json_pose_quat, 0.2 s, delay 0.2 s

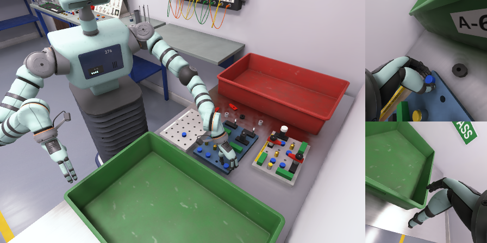R 509 -292 192, 0 1 -100, 100 0 0, 81, tips 13 -10 103, 18 89 104, 3 90 105. L 724 227 30, 0 0 -100, -98 -20 0, 22, tips 13 -22 104, 20 -56 105, 5 -58 105. Base. Camera 1089 -223 783, -62 41 -67, 57 82 -3
{"right": {"position": [0.509, -0.292, 0.192], "rotation": [0.002, -0.708, -0.706, -0.002], "gripper": 0.081, "thumb": [0.013, -0.010, 0.103], "index": [0.018, 0.089, 0.104], "middle": [0.003, 0.090, 0.105]}, "left": {"position": [0.724, 0.227, 0.030], "rotation": [0.001, 0.775, -0.632, -0.001], "gripper": 0.022, "thumb": [0.013, -0.022, 0.104], "index": [0.020, -0.056, 0.105], "middle": [0.005, -0.058, 0.105]}, "base": [0.000, 0.000, 0.000]}

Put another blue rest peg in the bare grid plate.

{"left": {"gripper": 0.016, "index": [0.020, -0.054, 0.105], "middle": [0.005, -0.052, 0.105]}}
